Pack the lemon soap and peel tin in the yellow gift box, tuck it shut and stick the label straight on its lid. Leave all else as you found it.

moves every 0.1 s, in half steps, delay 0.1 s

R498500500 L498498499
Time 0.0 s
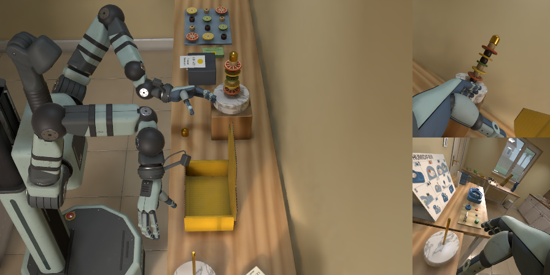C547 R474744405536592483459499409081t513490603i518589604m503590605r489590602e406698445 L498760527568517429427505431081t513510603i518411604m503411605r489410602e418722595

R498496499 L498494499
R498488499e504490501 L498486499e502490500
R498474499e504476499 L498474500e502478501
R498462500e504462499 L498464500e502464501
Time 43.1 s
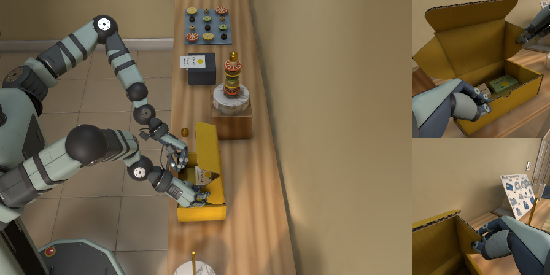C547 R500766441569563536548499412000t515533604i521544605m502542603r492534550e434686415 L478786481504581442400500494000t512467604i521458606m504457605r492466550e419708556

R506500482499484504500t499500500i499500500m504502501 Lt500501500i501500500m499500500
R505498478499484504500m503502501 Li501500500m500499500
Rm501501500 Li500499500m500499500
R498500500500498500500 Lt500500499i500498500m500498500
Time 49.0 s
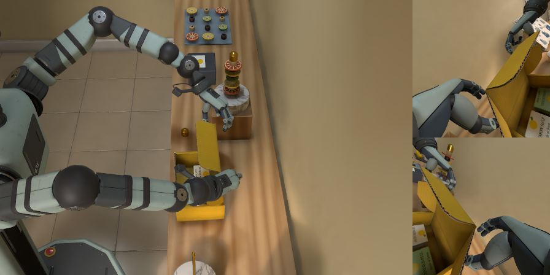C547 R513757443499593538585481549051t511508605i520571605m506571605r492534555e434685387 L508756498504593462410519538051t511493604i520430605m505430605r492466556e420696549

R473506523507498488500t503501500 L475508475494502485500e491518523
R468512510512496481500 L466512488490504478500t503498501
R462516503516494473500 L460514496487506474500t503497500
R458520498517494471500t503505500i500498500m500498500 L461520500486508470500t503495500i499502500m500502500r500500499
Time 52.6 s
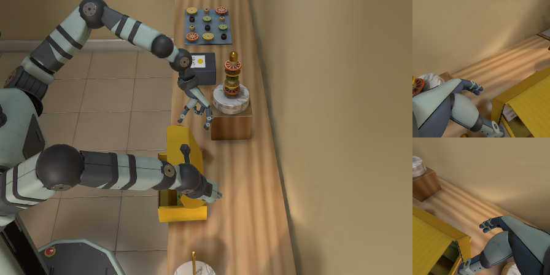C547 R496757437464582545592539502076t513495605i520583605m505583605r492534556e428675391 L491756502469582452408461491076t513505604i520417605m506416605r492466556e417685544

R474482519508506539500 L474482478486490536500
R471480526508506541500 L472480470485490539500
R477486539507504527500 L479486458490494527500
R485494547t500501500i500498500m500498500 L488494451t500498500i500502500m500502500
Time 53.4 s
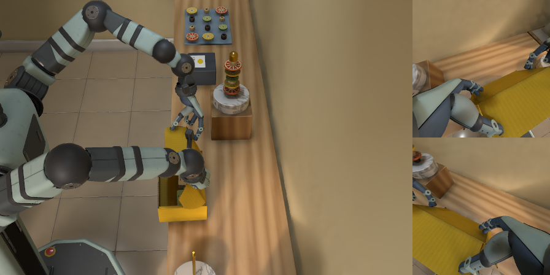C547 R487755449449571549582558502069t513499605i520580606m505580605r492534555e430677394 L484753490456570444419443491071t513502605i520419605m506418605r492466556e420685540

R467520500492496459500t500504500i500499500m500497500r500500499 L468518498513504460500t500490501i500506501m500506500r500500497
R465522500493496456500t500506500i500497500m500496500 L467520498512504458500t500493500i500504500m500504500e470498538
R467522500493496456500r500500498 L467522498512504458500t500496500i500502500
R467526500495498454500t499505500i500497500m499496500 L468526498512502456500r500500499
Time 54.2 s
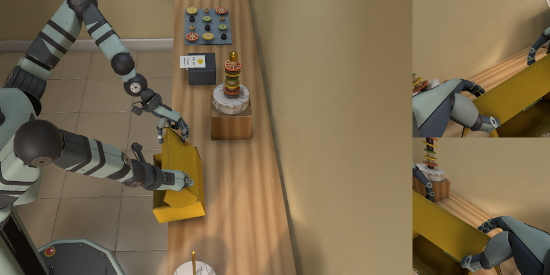C547 R478764448502591541600497504058t514504605i520574606m505575605r492534551e419666398 L474762489507591458401503489055t513494605i520426606m505425605r491466550e408684553

R482534500505500453500t499507500i500497500m500496500 L484534494502500452500t500494500i500503500m500503500r500500502
R484532502508500457500t500508500i500496500m500496500r500500501 L484532494499502455500t500492499i500504500m500503500r500500501
R488528503508500465500t500508500i500495500m500494500r500500501 L486530495498502466500t500491499i500504500m500504500r500500501
R493524504504500476500t500509499i500493500m500493500r500499501 L494522500498498476500t500489499i500505500m500505500
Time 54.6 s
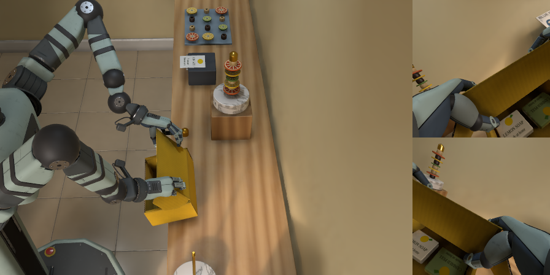C547 R475769447531584544593464504046t513511605i520570606m505570605r491536549e425671401 L471768489536584459407535491049t513491605i520430606m505429605r491465550e409696560

R493524504504500484500t499498500i500500499m500500501r500497507e531540517 L497520497498500482500t501488498i500507499m500507499r500501501e500580525
R495526503505500488500t499495500i500502500r501496507e531542532 L499520496498500484500t500503500i500499499m500501500r500501505e501582520
R495532503505500488500t499492500i500503500r501496507e530548569 L499520496499500486500t499507500m500498500e503582514
R497532505505500488500r501497508e521560627 L501520496499500486500t499509501i500496500m500497501r501502507e505578505
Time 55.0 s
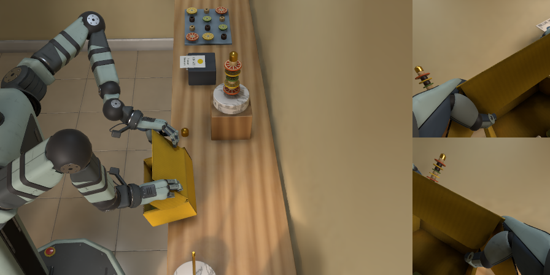C547 R474771447541579545588452503045t513511605i520568605m505568606r491535551e430678404 L470770489547579459412547490040t513486604i520434605m505433605r491463550e408711567

R502516508505500488500r500498507e509562626 L502516500499500486500t500505500r501502506
Re517550551
R503508512506498499500e526540481 Lr500502505
Rr501499503e531532441 Lr500503504
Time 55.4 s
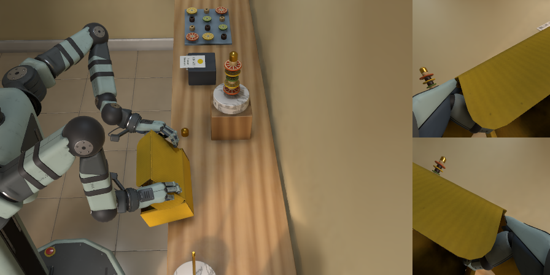C547 R474772447546576545585447502049t512508605i520569606m505569606r491534557e433686421 L470771489552575460416553490049t512493604i520431605m505431605r492465556e408723568

Re529532427 Lt500499500
Rt500501500r501499502e528536421
Re524542416 Lt500498501
Rt500502500r500499501e520548415
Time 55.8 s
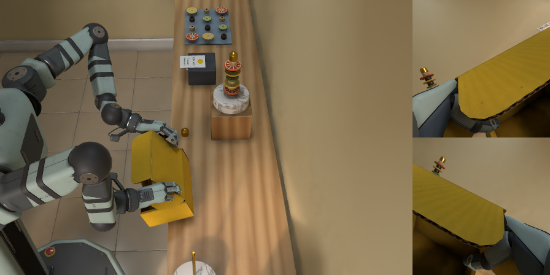C547 R474773446546576546585447502049t512508605i520569606m505569606r492534557e438690406 L470771489553575459416553490049t513493604i520431605m505431605r491467557e408723568

R504506509e513556412 Lt500498501
Rt500502500e508560416 Lt500498500r501501501
R506506509503496497500t500502499r500498500e507566422 Lt500498500
Re503572423 Lt500498499r501501500
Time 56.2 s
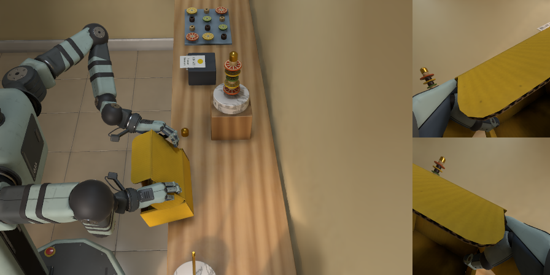C547 R474773447546576546585447502047t513509605i520569606m505569606r492534557e441698386 L470771489553575460416554489047t513491605i520431605m505431605r492467557e408723568

R506504509e494576427
Rr501498499e489576433
Re485578442 Lr500501500
Re483578449 Lr500501499
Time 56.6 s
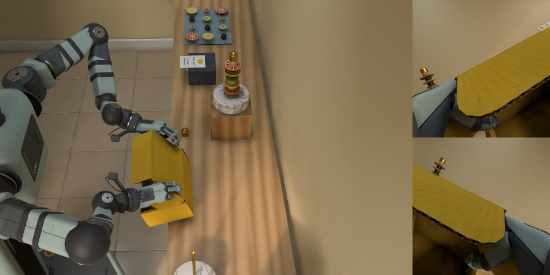C547 R474773447546576546585447502046t513510604i520569606m505569606r491533556e439711370 L471771489553575460416553489046t513490604i520431605m505431605r492467557e408723568

Rt499499501e481576455
Re478576460
R501504506r501499499e475572465 Lr500501499
Re474570471 Lt499500500r500501498
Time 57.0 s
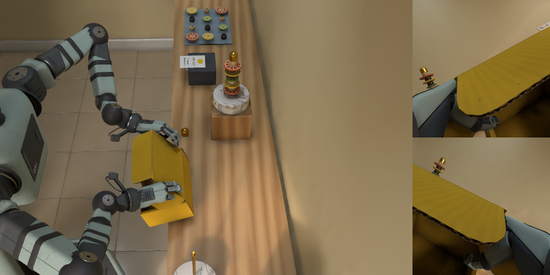C547 R474773447546576546585447502047t513509604i520569606m505569606r492533556e435725360 L470771489552575459416553490046t513490604i520431605m505431605r492467557e408723568

Rm500499500e474572480 Li500501500m500501500
R500510506502498491500t500504500i500499500m500498499r500500499e481578499 L500512492498502492500t499499500r500500499
R498518507504498483500t501509500i500496500m500495499r500500498e488596517 L498518492498502482500
R498522500503500481500t501515498i500493499m500493498r500500498 L497522497501502479500i500501500
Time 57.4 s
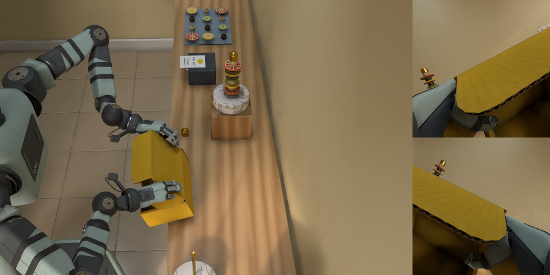C547 R474773447548573548583444502045t513510605i520568606m505567605r492534555e430738356 L470771489555573458418556489045t512489604i520432605m505432605r491466555e408725568

R504522501502500485500t500499500i500499500m500501500r500499501 L503522497r501501500
R509522502500500494500i500502500r500499501
R511520503t499490500 Lt500499501r501502500
Rt499494500r500499501
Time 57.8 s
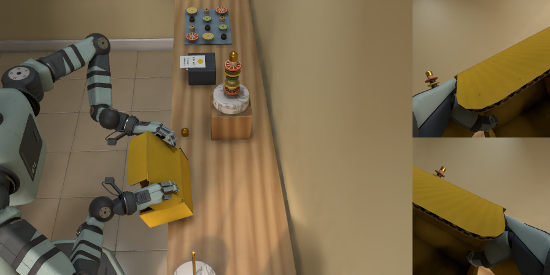C547 R473773447553569549579438502041t513513605i520566605m505566605r492534555e429746358 L469772489560569459422562490044t512489604i520432605m505432605r492466555e410732566

Rt499496500
R511520503500500500500 L513518493500502500500
R517520504499500504500 L517520494499502504500
R522520507500500508500t500501500r500498502 L521520493500502510500
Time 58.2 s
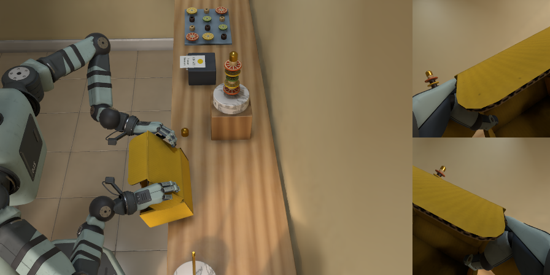C547 R473773447552570549579439502047t512508604i520567605m505567605r491534555e429745358 L469772489559569458422561489044t512489605i520432605m505432605r492466555e410731566

R524522506501500512500 L525520494501502512500t500500499r500502501
R527522508499500513500t500502500 L527522493500502515500
R527524508497498513500t500502500 L525524494500502515500
R525524508499498513500t500502500 L525524494501502514500
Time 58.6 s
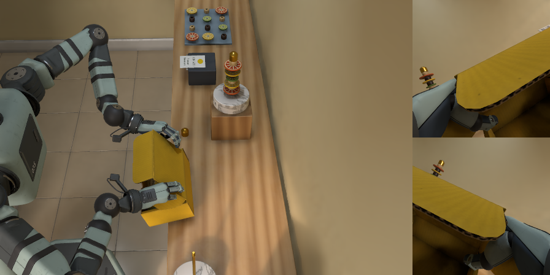C547 R476773447546574549584446502046t512509604i520567605m505567605r491534555e429738355 L472772489553574458416554489044t513488604i520432605m505432605r492466555e409724567

R525526508500500515500t500502500 L525526494501502514500
R525526508500500515500t500502500r501499502 L525528494500502515500
R525528508498500515500 L525528494500502516500t501500500
R523528509498498515500 L523530494500502516500
